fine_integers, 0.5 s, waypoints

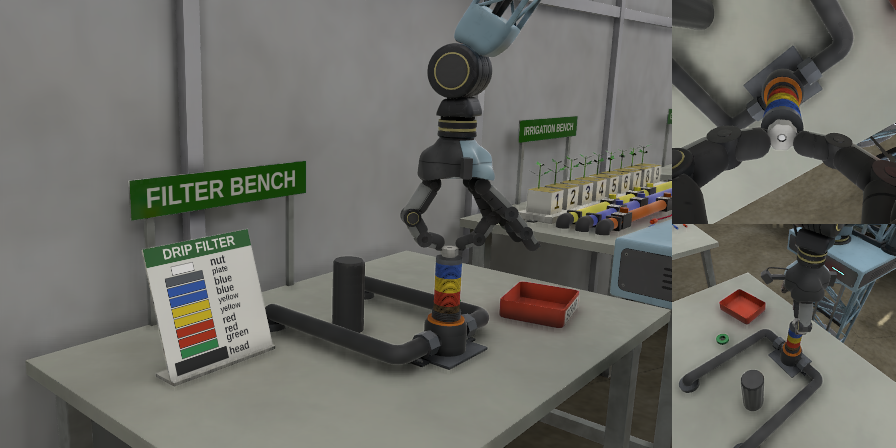R 439 230 180, 0 0 -100, -60 -80 0, 19, tips 0 -24 158, 30 124 158, 0 18 161, -30 124 157. Camera -202 1107 448, 70 -68 -21, -69 -72 1
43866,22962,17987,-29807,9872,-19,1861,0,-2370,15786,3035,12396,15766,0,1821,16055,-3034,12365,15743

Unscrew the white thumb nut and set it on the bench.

44105,22940,17983,-31152,-4077,-17,341,0,-1815,15578,3034,11416,16538,0,866,15655,-3034,11574,16379
